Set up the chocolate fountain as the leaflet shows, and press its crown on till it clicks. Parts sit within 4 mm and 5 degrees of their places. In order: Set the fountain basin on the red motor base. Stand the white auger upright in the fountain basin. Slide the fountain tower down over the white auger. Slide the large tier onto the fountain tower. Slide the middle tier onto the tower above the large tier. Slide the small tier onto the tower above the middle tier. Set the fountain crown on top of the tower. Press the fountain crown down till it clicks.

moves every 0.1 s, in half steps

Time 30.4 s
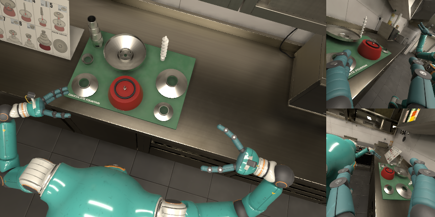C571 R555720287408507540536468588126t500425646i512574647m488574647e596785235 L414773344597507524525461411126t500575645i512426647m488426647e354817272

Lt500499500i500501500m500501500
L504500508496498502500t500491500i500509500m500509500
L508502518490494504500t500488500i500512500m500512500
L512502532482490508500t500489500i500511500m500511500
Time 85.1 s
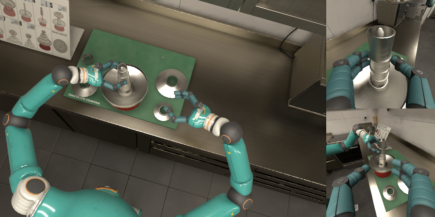C571 R523728330424534556560500580049t500466646i512533646m488533646e588762249 L472752368590538521523501403046t500531645i512468647m488468647e369773323

Lt500509500i500492500m500491500
Lm500494500
Lt500504500
hold
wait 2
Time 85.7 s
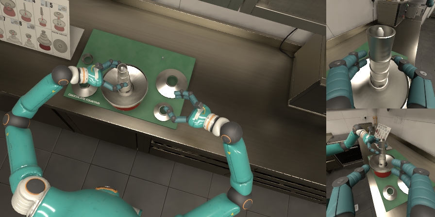C571 R523728330424534556560500580049t500466646i512533646m488533646e588762249 L473752368590538521523501403061t500540645i512461647m488461647e369773323

R504516514500502500500t500492500i500508500m500508500 L484492496
R510536532498504500500t500483500i500517500m500517500 L468486494m500501500
R513556550496506500500t500476500i500524500m500524500 L460484493
R517570564496508500500t500474500i500527500m500527500 L456482491
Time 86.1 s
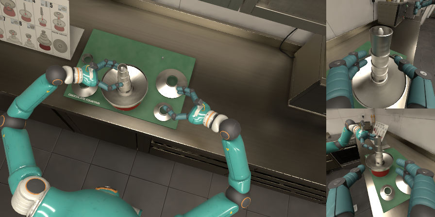C571 R525736337426535558562501579078t500451646i512547647m488547647e586766250 L467750367590538522523501403061t500540645i512461647m488461647e365772321

R519576570494508500500t500480500i500521500m500521500 L448478491500504500500
R519578570494508500500t500487499 L436474493500506500500
R519580572496510500500 L422470499498508498500
R519580572496510500500 L412466503498508498500e468494480
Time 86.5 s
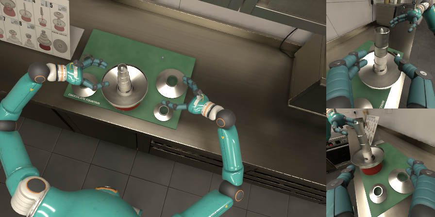C571 R529753353429537561566505575119t500431646i512568647m488568647e582772255 L453744365591538518519500402061t500540645i512461647m488462647e357770317

R521578572494510500500 L410466507500508498500
R521578572494510500500 L410466511500510498500
R519580572496510500500 L410464513500510498500
R519578570496510500500t500501500 L410466513498510498500
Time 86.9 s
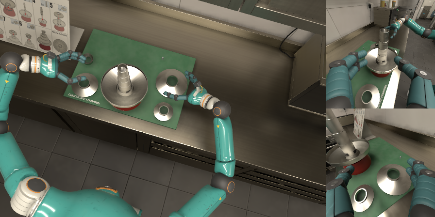C571 R534771369433539564571508570121t500430645i512568647m488568647e575777263 L433736367593536512512501401061t500540645i512461647m488462647e351767314

R521576568496508500500 L416468511498508498500
R519570564496508498500 L424470509500508500500
R513556550496508498500 L440476507500506500500
R510536534498506500500 L460484503500504500500
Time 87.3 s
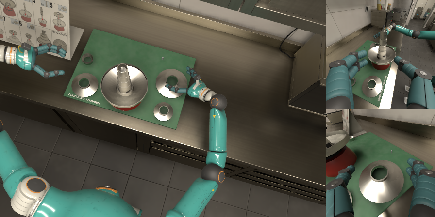C571 R537786382437541566575510566120t500431645i512568647m488568647e567779271 L416729368594535506506500400061t500540645i512461647m488462647e349762313

R506518518 L482492502
hold
hold
hold
hold
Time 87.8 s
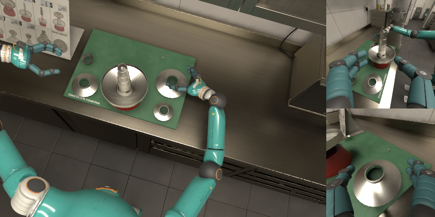C571 R538788385437541566576510565120t500431645i512568647m488568647e565779273 L414728368594535505505500400061t500540645i512461647m488462647e349761313

R498518504498500500500
R496534508
R494540508 L500500500
R496538506
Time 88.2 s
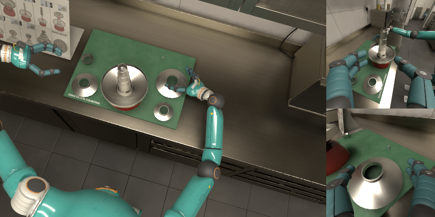C571 R537794386437542566575511565120t500431645i512568647m488568647e563780274 L414728368594535505506500400061t500540645i512461647m488462647e349761313

R496532504
R498524502
R500512500
hold
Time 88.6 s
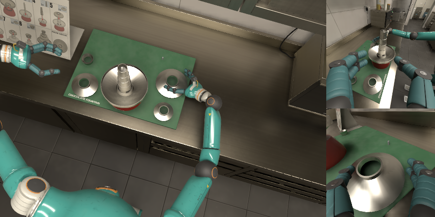C571 R537799387437542566576511565120t500431645i512568647m488568647e561782274 L414728368594535505506500400061t500540645i512461647m488462647e349761313

hold
Rt500505500i500496500m500496500
hold
Ri500496500m500496500
Rt500503500i500496499m500496499
Ri500496499m500496499
Rt500502500i500496500m500499500
Rt500498500i500495500m500501500
